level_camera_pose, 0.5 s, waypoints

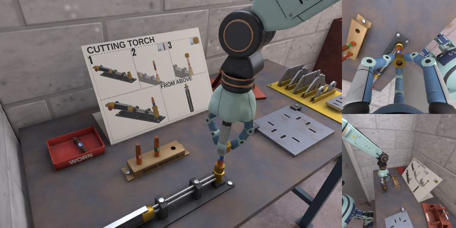R 129 359 391, 0 100 0, 61 0 -79, 23, tips 0 -19 146, 17 10 146, -17 10 146. Base. Camera 497, 1 58 82, 100 -2 0
R532590348500600500561500421023t500500500i500500500m500500500 B500500500

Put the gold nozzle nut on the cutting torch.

R532601348500600500561500421008t500507497i492494496m508496497
